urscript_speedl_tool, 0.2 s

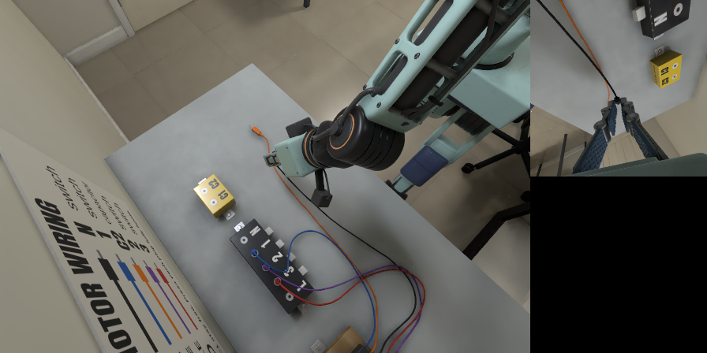R 12 525 265, -36 86 35, -85 -15 -50, 11. Camera 620, -2 92 39, 100 2 0

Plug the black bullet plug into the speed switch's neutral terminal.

speedl(in_tool([0.033, 0.087, -0.055, 0.05, 0.58, 0.39]), a=5)
rq_move(255)
